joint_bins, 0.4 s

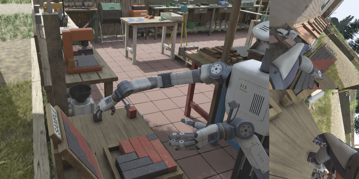R joints 36 60 -30 85 33 -73 15, 584 -559 130, -13 -40 -91, 98 -18 -6, 62, tips 15 8 124, 21 85 125, 4 85 126, -12 86 121, -28 88 109. L joints 34 15 -31 127 11 -67 109, 561 -4 378, 43 -89 -16, -90 -44 3, 96, tips 15 12 123, 21 -106 124, 4 -106 125, -13 -107 122, -28 -104 102. Torso joints 780. Base. Camera 1086 492 887, -49 -74 -45, -84 54 4

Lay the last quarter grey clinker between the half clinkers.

126 139 139 83 150 168 90 166 128 128 128 128 128 128 128 128 128 128 128 128 128 128 128 128 128 128 128 128 128 128 255 128 128 128 128 128 128 128 128 128 128 128 128 128 128 128 128 128 128 128
